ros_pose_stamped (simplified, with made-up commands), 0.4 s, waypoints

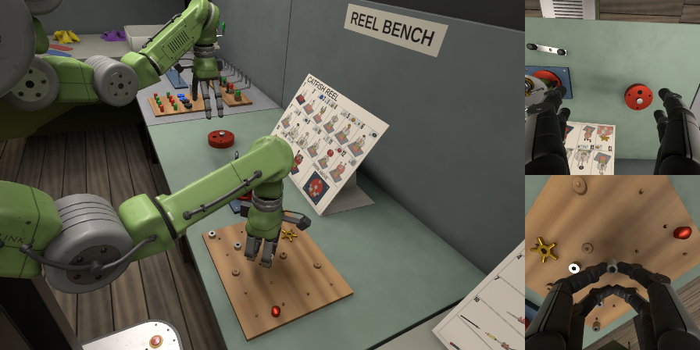R 416 -118 45, 0 0 -100, -67 -74 0, 10, tips 18 -13 146, 18 13 146, -18 6 143, -18 -6 143. L 444 373 199, 0 0 -100, -1 100 0, 126, tips 18 74 147, 18 -74 147, -18 -74 147, -18 74 147. Base. Camera 191 -527 588, 38 73 -57, 90 -42 6
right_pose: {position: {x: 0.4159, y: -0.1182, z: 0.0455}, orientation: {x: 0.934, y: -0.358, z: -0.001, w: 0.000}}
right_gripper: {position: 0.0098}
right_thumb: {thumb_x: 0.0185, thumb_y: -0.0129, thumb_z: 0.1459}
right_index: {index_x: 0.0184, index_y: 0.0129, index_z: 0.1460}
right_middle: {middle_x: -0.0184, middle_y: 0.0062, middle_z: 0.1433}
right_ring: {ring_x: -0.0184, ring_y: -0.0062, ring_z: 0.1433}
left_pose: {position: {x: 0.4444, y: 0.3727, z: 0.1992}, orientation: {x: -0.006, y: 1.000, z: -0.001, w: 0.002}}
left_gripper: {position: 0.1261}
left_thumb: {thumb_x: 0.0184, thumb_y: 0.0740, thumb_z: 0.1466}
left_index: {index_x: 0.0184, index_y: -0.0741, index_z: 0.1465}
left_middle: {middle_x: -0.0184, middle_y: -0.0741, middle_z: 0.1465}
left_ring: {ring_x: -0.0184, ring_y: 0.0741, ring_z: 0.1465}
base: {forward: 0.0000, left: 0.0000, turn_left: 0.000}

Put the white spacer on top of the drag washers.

right_pose: {position: {x: 0.4289, y: 0.0144, z: 0.1363}, orientation: {x: 0.934, y: -0.358, z: -0.001, w: 0.001}}
right_gripper: {position: 0.0000}
right_thumb: {thumb_x: 0.0185, thumb_y: -0.0045, thumb_z: 0.1421}
right_index: {index_x: 0.0184, index_y: 0.0012, index_z: 0.1414}
right_middle: {middle_x: -0.0184, middle_y: 0.0007, middle_z: 0.1409}
right_ring: {ring_x: -0.0184, ring_y: -0.0007, ring_z: 0.1409}
left_pose: {position: {x: 0.4444, y: 0.3730, z: 0.1990}, orientation: {x: -0.006, y: 1.000, z: -0.001, w: 0.002}}
base: {forward: -0.0002, left: -0.0001, turn_left: 0.000}
